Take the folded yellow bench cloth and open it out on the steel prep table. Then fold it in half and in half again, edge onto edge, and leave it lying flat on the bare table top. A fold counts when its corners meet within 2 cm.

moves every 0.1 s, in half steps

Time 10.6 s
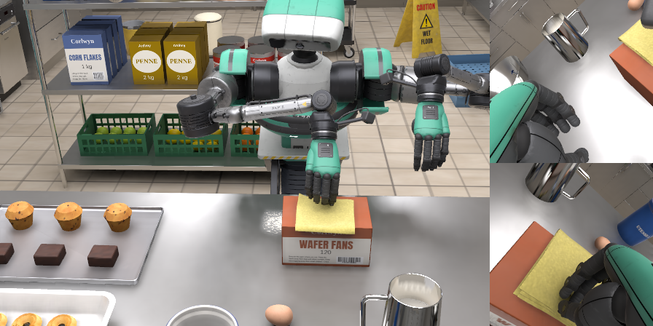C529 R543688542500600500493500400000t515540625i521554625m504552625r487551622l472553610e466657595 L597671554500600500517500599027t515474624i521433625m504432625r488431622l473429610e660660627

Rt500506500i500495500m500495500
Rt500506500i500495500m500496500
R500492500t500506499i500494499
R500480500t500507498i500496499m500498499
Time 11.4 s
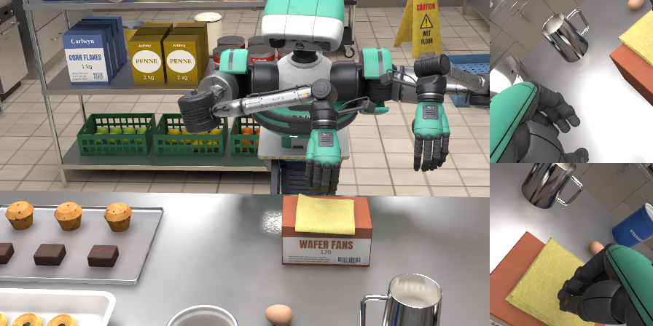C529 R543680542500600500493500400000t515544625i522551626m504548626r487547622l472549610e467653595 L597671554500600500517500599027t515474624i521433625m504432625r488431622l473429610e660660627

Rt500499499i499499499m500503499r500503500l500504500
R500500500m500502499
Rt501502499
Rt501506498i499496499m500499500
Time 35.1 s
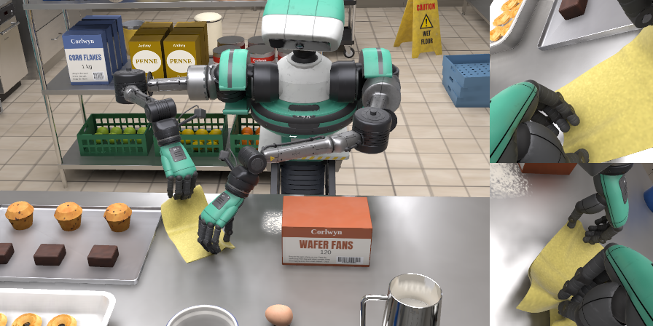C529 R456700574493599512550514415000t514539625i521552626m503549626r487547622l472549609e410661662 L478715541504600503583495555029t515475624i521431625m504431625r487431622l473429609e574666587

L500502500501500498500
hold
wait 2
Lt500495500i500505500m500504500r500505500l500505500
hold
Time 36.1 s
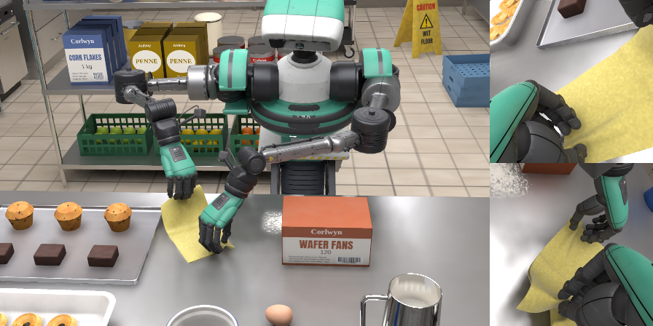C529 R456700574493599512550514415000t514539625i521552626m503549626r487547622l472549609e410661662 L478716541505600503583494555018t515469624i521437625m504436625r487438622l473436609e573666587

Lt501494499i500504499m500502500
Lt501491498i500505499l500504500
Lt500494498m500502499
Lt500498500r500502500l500502500
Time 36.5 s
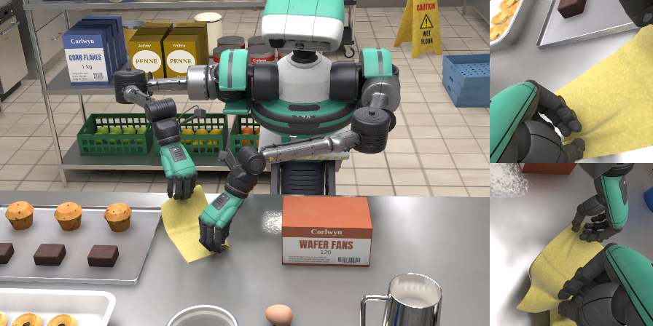C529 R456700574493599512550514415000t514539625i521552626m503549626r487547622l472549609e410661662 L478716541505600503583494555007t516462622i521441624m504438625r487441622l473440609e573666587

Lt499502501m500501500
Lt500503501i500499500
Lt500503501i500499501r500502500l500501500
Ll500501500
hold
Lm500501500l500501500
L500498500t500501500r500501500l500501500
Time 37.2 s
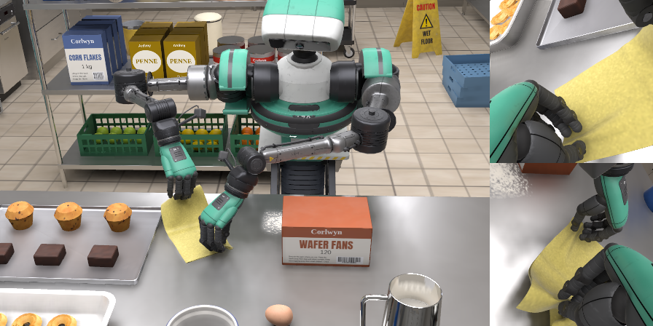C529 R456700574493599512550514415000t514539625i521552626m503549626r487547622l472549609e410661662 L478716541505600503583494555010t515465624i521441625m504439625r487444622l472442609e573666587

L500494500
L500492500
L500490502t500503500i500496500m500498500r500494499l500493500
L500492502t500504500m500497500r500494499
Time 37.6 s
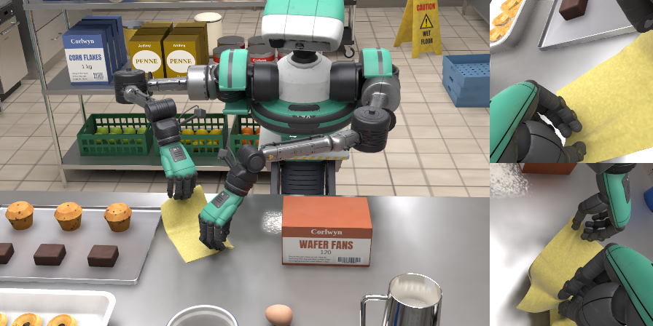C529 R456700574493599512550514415000t514539625i521552626m503549626r487547622l472549609e410661662 L478714541505600503583494555013t515467624i521439625m504439625r487442621l472440609e573666587

Lr500494500l500493500
Lr500495500l500496500
L500500500l500498500
Lr500498500
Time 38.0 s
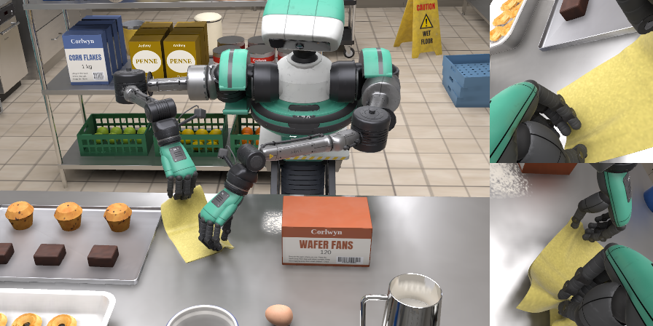C529 R456700574493599512550514415000t514539625i521552626m503549626r487547622l472549609e410661662 L478714541505600503583494555018t515470624i521437625m504437625r487436621l472434609e573666587

Lt500502500i500498500m500498500r500497500l500498500
L504498499499506502500t500507500i500492500m500493500r500492500l500493500
L510498498499514504500t500512500i500488500m500488500r500489500l500488500
L515498494498520507500r500490500
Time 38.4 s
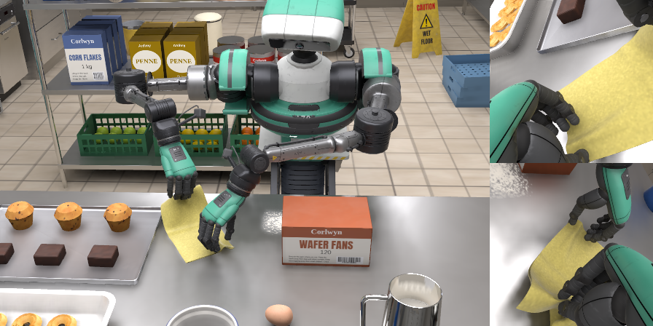C529 R456700574493599512550514415000t514539625i521552626m503549626r487547622l472549609e410661662 L479714540503600502587496550035t515478624i521428625m504428625r487428621l472425609e575666586

L519498493496526507500
L519500493496528507500r500498500
L518502491498526507500
L511504495499518504500
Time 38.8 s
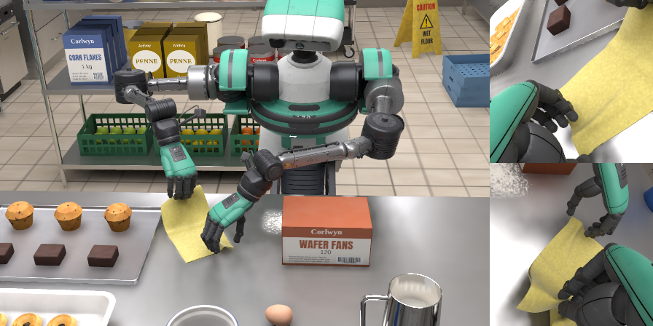C529 R456700574493599512550514415000t514539625i521552626m503549626r487547622l472549609e410661662 L483714538498600499595502532042t515482624i521425625m504424625r487424621l472422609e580670586

L506508499500508502500t500500501
L500510500
L500508500
L500506502
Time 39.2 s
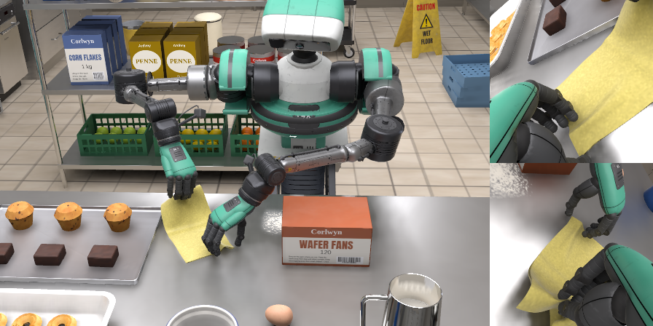C529 R456700574493599512550514415000t514539625i521552626m503549626r487547622l472549609e410661662 L483716538498600499595502530042t515482625i521425625m504424625r487424621l472422609e580672586

hold
L500500500
hold
Lt500498500i500501500r500501500l500501500
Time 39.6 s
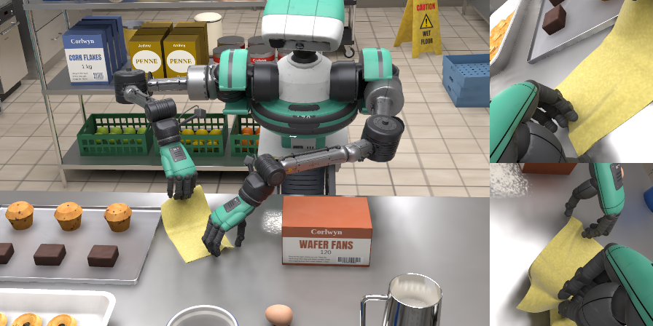C529 R456700574493599512550514415000t514539625i521552626m503549626r487547622l472549609e410661662 L483716538498600500595502530042t515482625i521425625m504424625r487424621l472422609e580672586

L498498500t500494500i500505500m500504500r500505500l500505500
L496498499
L496500499t500495500i500505500m500504500r500505500l500505500
L496500499t500496500i500504500m500504500r500504500l500504500
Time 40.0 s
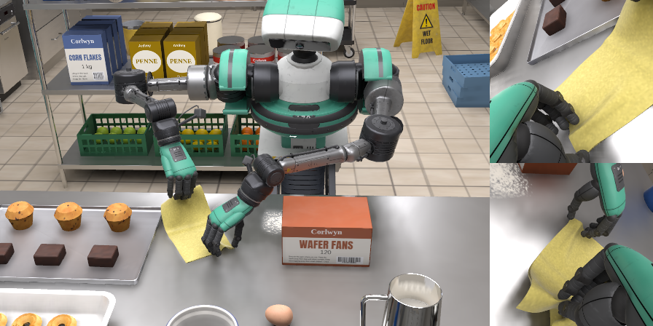C529 R456700574493599512550514415000t514539625i521552626m503549626r487547622l472549609e410661662 L483716538498600500595502530032t515476625i521430625m504428625r487429621l472427609e579672586

L494500499m500504500
L493498498t500497499i500501500m500500501r500505500l500505500e494488501
Lt500492498i500504499m500501500r500505500l500505500e496486499
Lt501489497i500506499m500502499
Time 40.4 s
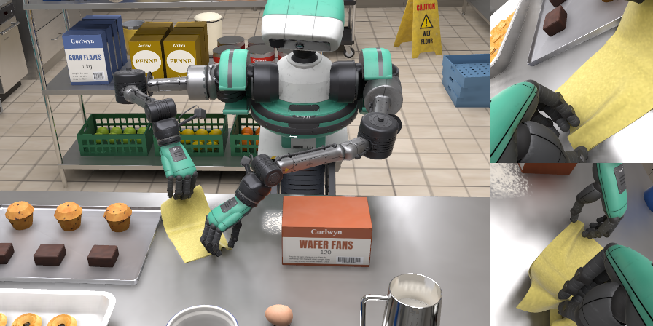C529 R456700574493599512550514415000t514539625i521552626m503549626r487547622l472549609e410661662 L481716538498600500595502530023t515470624i521434625m504431625r487435621l472433609e578670586

hold
Lt500495499i500502500r500501500l501501500
Lt500501500m500501500r500502500l500502500
Lt499503501i500499500
L500500500500500498500t499504501i500498500r500500501l500501500
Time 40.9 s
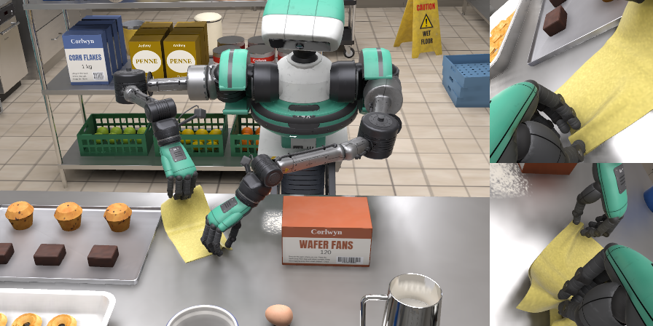C529 R456700574493599512550514415000t514539625i521552626m503549626r487547622l472549609e410661662 L481716538498600500595502530016t516466622i521437624m504433624r487438621l472436609e578670586

L498502500501500494500t499506502i500496501m500499501r500496500l500496500
L500502500502500491500t500509502i500495501m500498501r500493500l500493500
L502500501503500489500i500495501m500498501l500493500
Lm500498500r500496500
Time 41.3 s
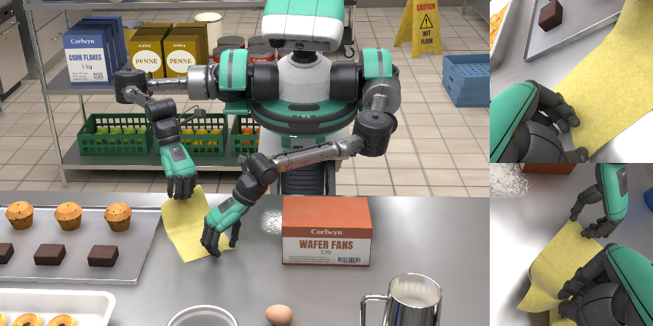C529 R456700574493599512550514415000t514539625i521552626m503549626r487547622l472549609e410661662 L482716538504600501595495530027t515474624i521433625m504431625r487431622l472429609e575668587

L504502501i500496500
L504502501
L504502501i500497500m500499500
L502494501
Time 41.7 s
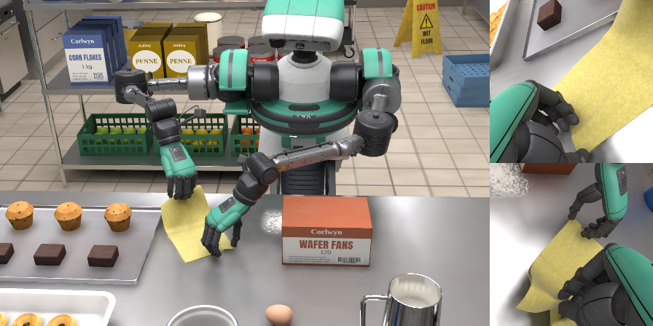C529 R456700574493599512550514415000t514539625i521552626m503549626r487547622l472549609e410661662 L482716538505600501595495530030t515475625i521430625m504430625r487430622l472428609e575668587

L500484502t500501500
L490478511500494500500
L480478526502488500500i500501500m500501500
L468486547501482498500
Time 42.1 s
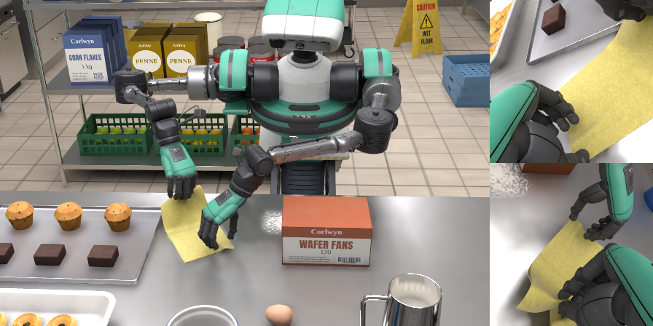C529 R456700574493599512550514415000t514539625i521552626m503549626r487547622l472549609e410661662 L480712542505600502593495536031t515476625i521429625m504430625r487430622l472428609e575666586

L464496562500478498500i500502500
L469504557500482500500i500501500
L480510538500490502500
L492508518e500494500
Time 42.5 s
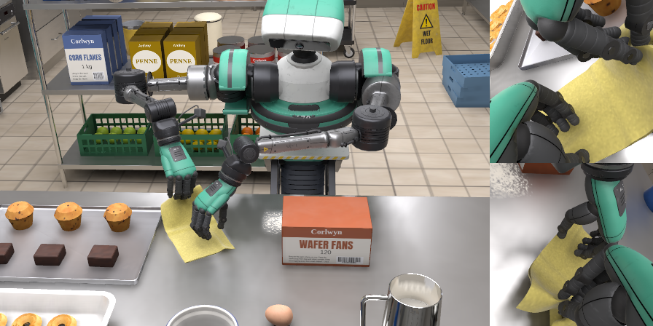C529 R456700574493599512550514415000t514539625i521552626m503549626r487547622l472549609e410661662 L474713552505600502589495546030t515476625i521431625m504431625r487430622l472428609e574665587

hold
L500500500500500500500
hold
hold
L499500502
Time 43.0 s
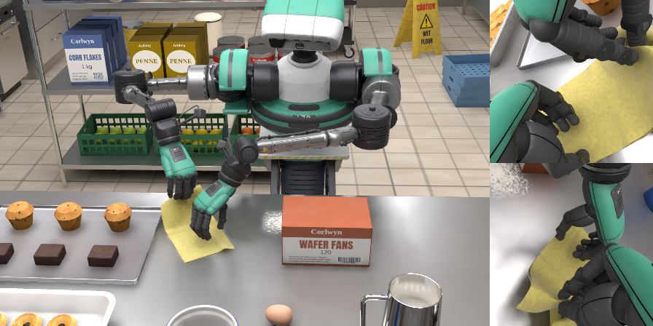C529 R456700574493599512550514415000t514539625i521552626m503549626r487547622l472549609e410661662 L474713552505600502589495546030t515476625i521431625m504431625r487430622l472428609e574664587

L497504505
L499506504
L500506502
L500506500
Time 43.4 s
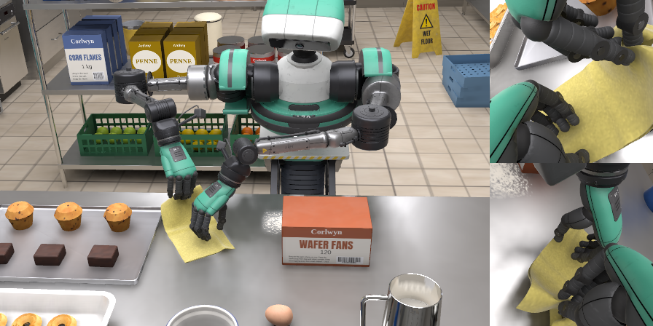C529 R456700574493599512550514415000t514539625i521552626m503549626r487547622l472549609e410661662 L473715553505600502589495546030t515476625i521431625m504431625r487430622l472428609e574664587

L500506500
L500504500
L500504500
L500504500
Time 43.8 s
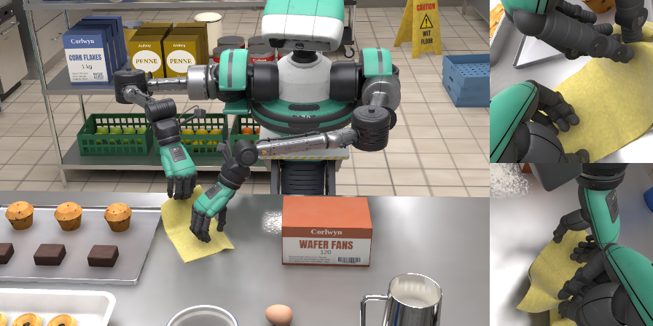C529 R456700574493599512550514415000t514539625i521552626m503549626r487547622l472549609e410661662 L473716553505600502589495546030t515476625i521431625m504431625r487430622l472428609e574665587

L500504500
L500500500
hold
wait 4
L500498500t500496500i500502501m500503501r500503500l500504500
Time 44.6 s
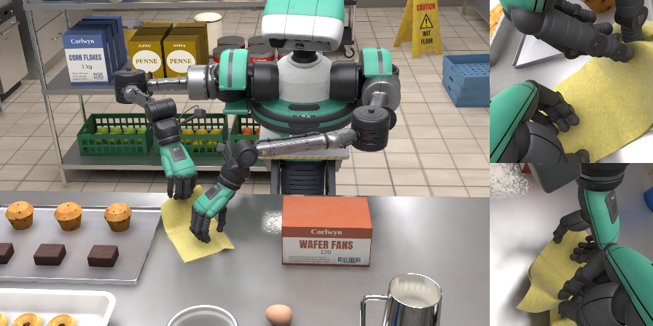C529 R456700574493599512550514415000t514539625i521552626m503549626r487547622l472549609e410661662 L473716553505600502589495546030t515476625i521431625m504431625r487430622l472428609e574665587

L498498499t500495499i500504500m500504500r500505500l500505500
L495498497t500498500i500502500m500501500r500505500
L495500497t500495499i500503499m500501499r500506500l500505500
L496498499t500499500i500502500m500502500r500501500l500501500
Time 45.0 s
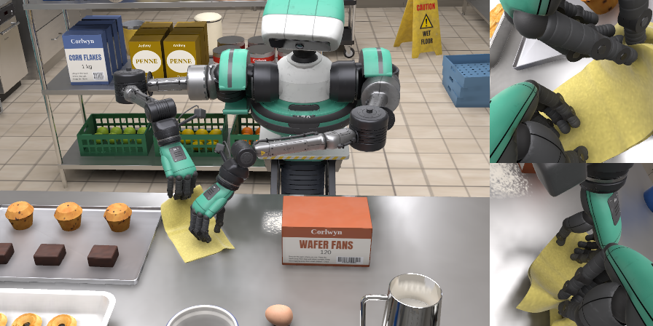C529 R456700574493599512550514415000t514539625i521552626m503549626r487547622l472549609e410661662 L472716552505600502589495546022t515471624i521435625m504434625r487437622l472434609e572665587

L496498499t500498500m500501500r500504500l500504500
Lt500495499i500503500m500502500
Lt499500500i500501500r500498500l500498500
Lt500501500i500499500
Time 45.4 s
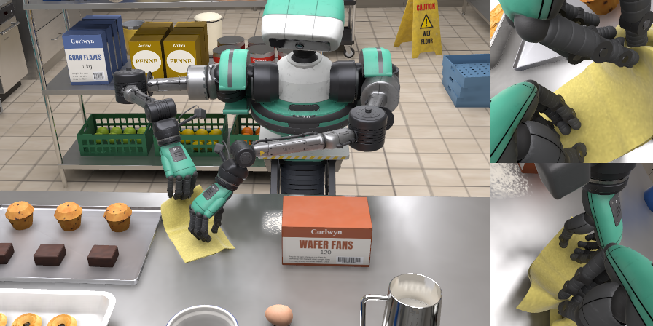C529 R456700574493599512550514415000t514539625i521552626m503549626r487547622l472549609e410661662 L472716552505600502589495546016t515468624i521437625m504436625r487439622l472436609e572665587

Li500499500
Lt500505500i500496500m500497500r500496500l500496500
L502498501t500506500i500494500m500494500r500494500l501495500
L507496502i500495500r500495500
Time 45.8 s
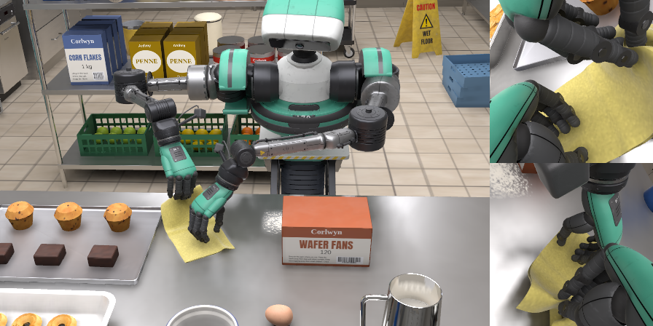C529 R456700574493599512550514415000t514539625i521552626m503549626r487547622l472549609e410661662 L472715552505600502589495546027t515474624i521432625m504432625r487431622l472430609e572665587

L507496504
L507498504l500499500
hold
hold
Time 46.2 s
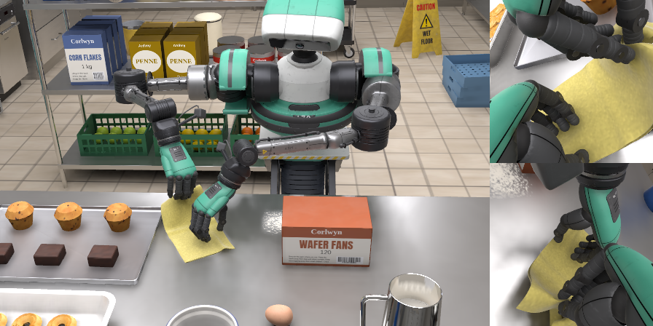C529 R456700574493599512550514415000t514539625i521552626m503549626r487547622l472549609e410661662 L473715552505600502589495546031t515476624i521431625m504430625r487430622l473428609e574665587

L500500502
L500502502
L500504500
hold
L500502500
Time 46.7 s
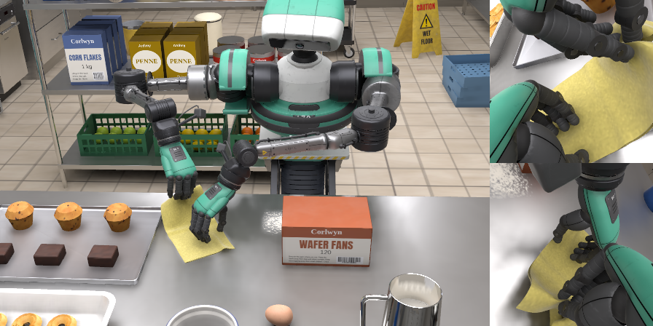C529 R456700574493599512550514415000t514539625i521552626m503549626r487547622l472549609e410661662 L473716553505600502589495546030t515476624i521431625m504430625r487430622l473428609e574665587

L500504502
hold
L500498500
Lm500500501
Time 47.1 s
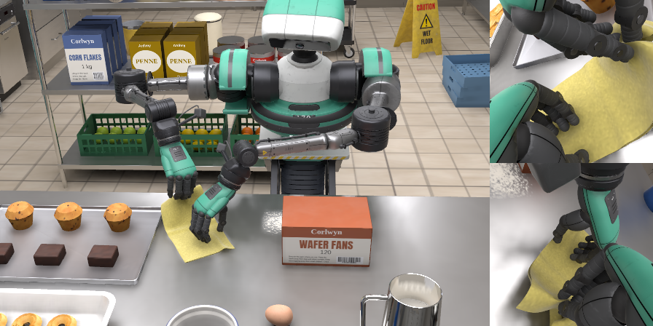C529 R456700574493599512550514415000t514539625i521552626m503549626r487547622l472549609e410661662 L473716553504600502589495546030t515476624i521431625m504430625r487430622l473428609e574665587

L500500500i500499501
Li500499500
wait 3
L498500500t500496500i500504500m500505499r500505500l500505500
L498500499
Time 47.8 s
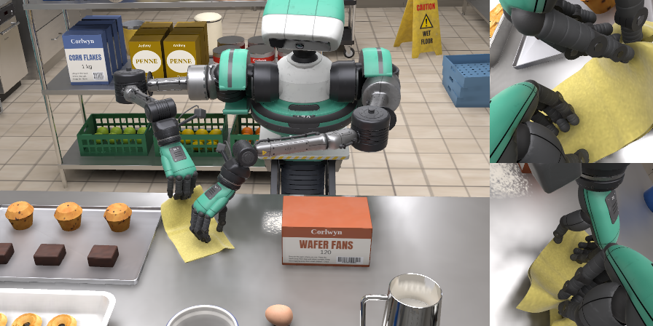C529 R456700574493599512550514415000t514539625i521552626m503549626r487547622l472549609e410661662 L473716553505600502589495546027t515474624i521432625m504432625r487432622l473430609e574665587

L496500499i500504500m500505500r500505500
L495498497t500501500i500499500m500499500r500503500l500503500
Lt500497500i500502500m500501500r500505500l500504500
L498498499t500500501r501500500l499500500
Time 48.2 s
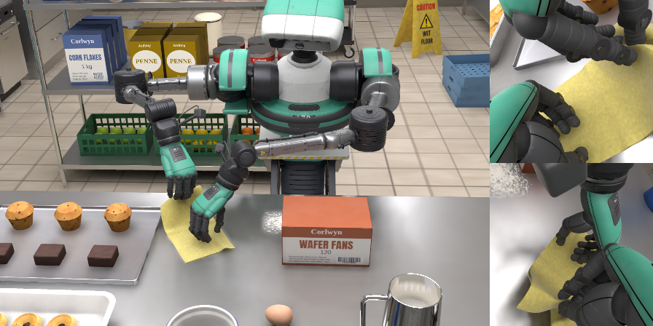C529 R456700574493599512550514415000t514539625i521552626m503549626r487547622l472549609e410661662 L472716552505600502589495546023t515472624i521434625m504435625r487437622l473435609e572665587

Lt500499500i500501500m500501500r500502500l500502500
L498498500t500495499i500503500m500502500r500503500l500503500
Lt500498499i500501500m500500501r500501500l500501500
Lt500494499i500503500m500501500r500502500l500502500
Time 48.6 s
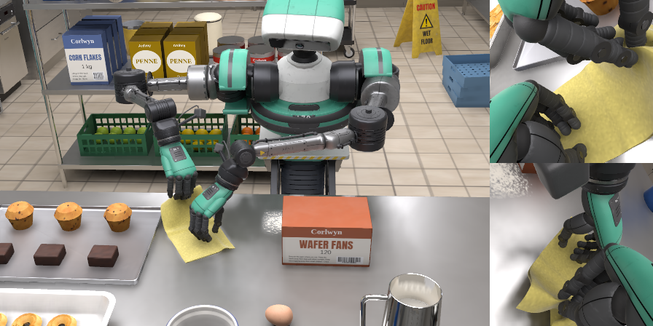C529 R456700574493599512550514415000t514539625i521552626m503549626r487547622l472549609e410661662 L472716552505600502589495546018t515469624i521437625m504436625r488439622l472437609e572665587

Lt500505501i500496500m500496500r500493500l500493500
L502498501499500502500t500511501i500491500m500491500r500490500l500490500
L504496501r500490500l500490500
L507496502499500502500t500507500i500494500r500493500l500493500
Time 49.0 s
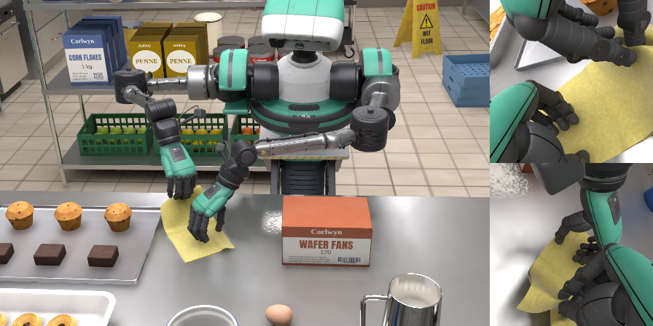C529 R456700574493599512550514415000t514539625i521552626m503549626r487547622l472549609e410661662 L472715552504600502589496546035t515478624i521429625m504428626r488429622l472427609e573665587

hold
L502498501
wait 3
Lt500499500m500501500r500503500l500503500
L500502502t500495500i500502500m500502500
